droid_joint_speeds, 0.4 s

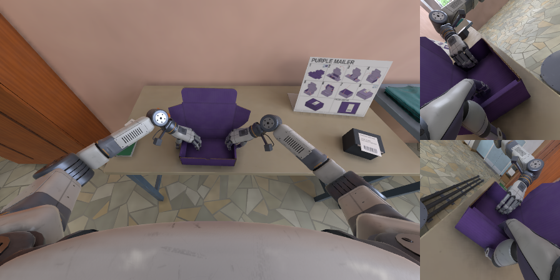R joints 34 37 -45 91 83 -67 -60, 504 -123 799, 5 10 -99, 3 99 10, 4, tips 15 44 122, 21 63 124, 3 63 124, -12 64 121, -27 65 109. L joints 46 37 -60 88 85 -66 -56, 508 113 799, 1 2 -100, 4 100 2, 90, tips 15 6 124, 21 -100 125, 4 -98 125, -13 -101 121, -28 -99 105. Torso joints 700. Base. Head 0 54. Camera 120 0 1402, 58 0 -81, 0 -100 0

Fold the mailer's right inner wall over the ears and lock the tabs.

[-0.02, 0.07, -0.08, 0.18, -0.20, 0.20, 0.05, 1.00, -0.008, -0.037, 0.021, -0.001, 0.022, 0.008, 0.002, 0.008, 0.004, -0.001, 0.005, 0.001, -0.003, -0.001, 0.000, 0.00, 0.00, 0.00, -0.01, 0.00, 0.00, 0.00, 0.00, 0.000, 0.000, 0.000, 0.000, 0.000, 0.000, -0.001, -0.004, -0.002, 0.000, 0.000, 0.000, 0.000, 0.000, 0.000, 0.000, 0.000, 0.000, 0.000, 0.00, 0.00]
